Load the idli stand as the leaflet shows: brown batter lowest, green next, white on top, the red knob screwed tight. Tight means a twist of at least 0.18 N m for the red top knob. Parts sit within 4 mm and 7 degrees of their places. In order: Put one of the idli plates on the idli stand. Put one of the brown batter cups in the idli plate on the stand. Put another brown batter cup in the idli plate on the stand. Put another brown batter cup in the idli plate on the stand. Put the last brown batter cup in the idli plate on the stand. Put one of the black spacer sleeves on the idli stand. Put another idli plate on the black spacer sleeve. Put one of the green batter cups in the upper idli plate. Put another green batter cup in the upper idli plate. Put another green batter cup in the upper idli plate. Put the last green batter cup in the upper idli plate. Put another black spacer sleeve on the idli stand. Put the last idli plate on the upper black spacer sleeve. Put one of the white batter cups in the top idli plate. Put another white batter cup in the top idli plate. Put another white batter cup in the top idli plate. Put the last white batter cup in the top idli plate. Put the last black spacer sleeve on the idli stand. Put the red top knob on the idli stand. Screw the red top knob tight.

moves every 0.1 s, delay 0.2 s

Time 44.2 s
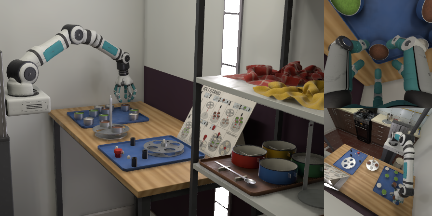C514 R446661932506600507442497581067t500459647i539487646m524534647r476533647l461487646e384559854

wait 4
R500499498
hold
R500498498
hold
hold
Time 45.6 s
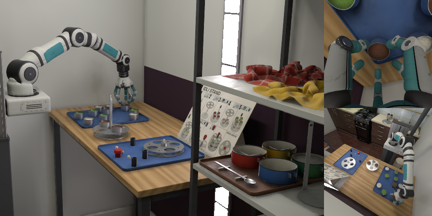C514 R447666933505600508443497582067t500459647i539487646m524534647r476533647l461487646e385564855

R499509498t500505500m497496500r503496500
Rt500505500i496501500m497496500r503496500l504502500
R500501498t500505500i496501500m497496500r503496500l504502500
R500499499t500505500i496501500m497496500r503496500l504502500
Rt500501500i496501500m500499500r500499500l504501500
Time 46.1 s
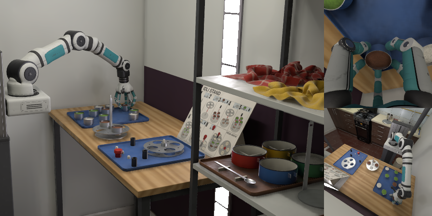C514 R447672933506600508443497582056t500465647i535489646m521529647r479529647l465489646e385566856

Ri501500500r500500499l505501500
Rt500506498i494502498m495493497r505493497l506502498
R499497498t500512496i487504495m490487494r509487494l512504495
R499483497t500516494i481506492m487483491r512483492l517506492
R498467495500501499500t500515494
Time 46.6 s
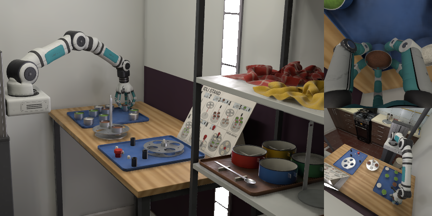C514 R447672933506600508443497582052t500467647i533489646m521528647r480528646l468490646e385566856

R496456485500502499500m488484492
R493456473500502500500
R491461462500503501500
R489469455500503501500
R488476450500503500500
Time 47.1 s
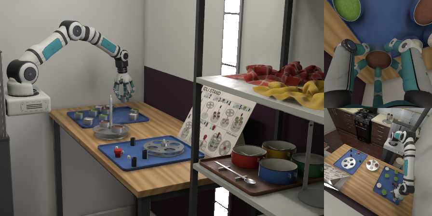C514 R444653923506599508445497584051t500467647i532490646m520528646r480527646l469490646e380548847

R487479448500503500500
R486481448499503500500
R486481448499503501500
R486482448499503501500
R486483448499503500500
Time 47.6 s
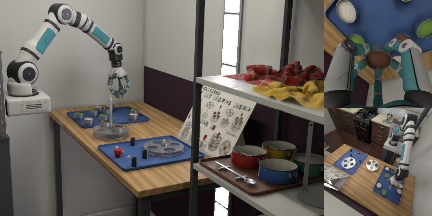C514 R438642897507599508450497587051t500467647i532490646m520528646r480527646l469490646e371528829

R486483448499503500500
R485482449500503501500
R484481449500503501500
R483481449499503500500
R483480450499503500500
